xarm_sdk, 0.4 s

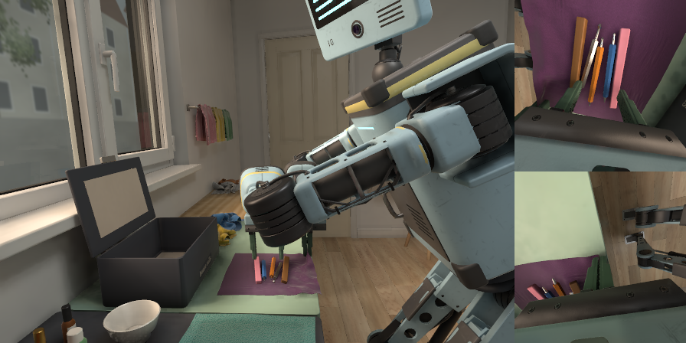R 313 -100 17, 0 0 -100, -100 -1 0, 2. L 425 -29 38, -1 0 -100, 100 -1 -1, 65. Base. Camera 332 792 389, 13 -98 -14, -99 -13 -5
right.set_servo_cartesian([313.0, -100.3, 16.6, -179.9, -0.2, -89.7])
right.set_gripper_position(13)
left.set_servo_cartesian([424.9, -29.5, 38.0, -179.6, 0.0, 89.6])
left.set_gripper_position(500)
base.move(0.0, 0.0, 0.0)

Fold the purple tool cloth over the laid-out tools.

right.set_servo_cartesian([313.0, -100.2, 16.6, -179.9, -0.2, -89.7])
right.set_gripper_position(0)
left.set_servo_cartesian([436.1, -40.5, 32.8, -179.7, 0.1, 89.6])
